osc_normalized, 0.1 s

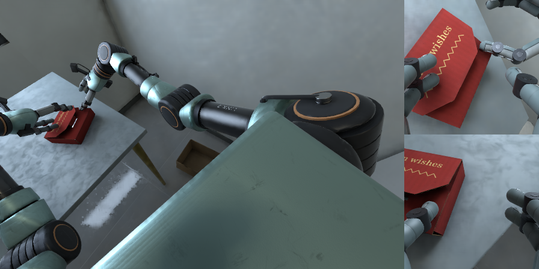R 749 -14 833, 35 68 -64, 88 -47 -1, 75, tips 0 -46 146, 12 46 147, -12 46 147. L 676 78 872, 40 -58 -71, -30 -81 50, 75, tips 0 47 145, 12 -46 147, -12 -45 146. Base. Camera 103 -45 1336, 37 -34 -87, -68 -74 0

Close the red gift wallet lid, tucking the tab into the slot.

[0.000, 0.000, 0.000, 0.000, 0.000, 0.000, -0.19, 0.000, 0.000, 0.000, 0.000, 0.000, 0.000, 0.000, 0.000, 0.000, -0.002, 0.001, -0.003, 0.000, 0.000, 0.000, -0.20, 0.000, 0.000, 0.000, 0.000, 0.000, 0.000, 0.000, 0.000, 0.000, 0.000, 0.000, 0.000]
